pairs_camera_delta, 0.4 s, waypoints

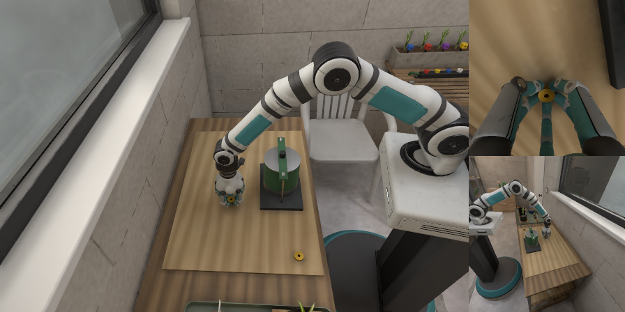R -12 165 1080, 7 71 70, 11 69 -71, 26, tips 0 -22 147, 19 -6 148, 12 17 148, -13 17 148, -20 -7 148. Base. Camera 903, -6 -71 -70

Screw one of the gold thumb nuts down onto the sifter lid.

position x=+0 y=-4 z=-3 rotation rx=+0.0 ry=-0.6 rz=-0.8 grip=-17 thumb thumb_x=+0 thumb_y=+9 thumb_z=-5 index index_x=-15 index_y=+5 index_z=-8 middle middle_x=-9 middle_y=-12 middle_z=-9 ring ring_x=+8 ring_y=-11 ring_z=-8 little little_x=+13 little_y=+5 little_z=-8 | base forward=+0 left=+0 turn_left=+0.0
